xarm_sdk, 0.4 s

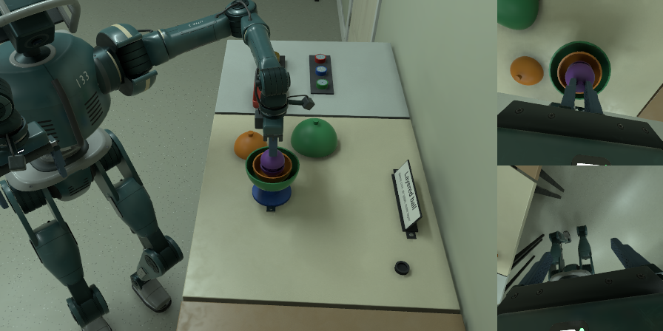R 314 -159 338, 0 0 -100, 0 -100 0, 110. L 419 384 168, 1 1 -100, 71 -70 0, 16. Base. Camera 1092 -273 1039, -54 46 -70, 66 75 -2
right.set_servo_cartesian([314.3, -159.4, 338.0, -179.9, 0.0, 0.0])
right.set_gripper_position(850)
left.set_servo_cartesian([419.4, 384.4, 167.5, 180.0, -0.5, 45.6])
left.set_gripper_position(124)
base.move(0.0, 0.0, 0.0)

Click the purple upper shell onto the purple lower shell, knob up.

right.set_servo_cartesian([314.4, -159.4, 338.0, -179.9, 0.0, 0.0])
left.set_servo_cartesian([419.6, 383.9, 149.4, 180.0, -0.5, 45.6])
left.set_gripper_position(0)
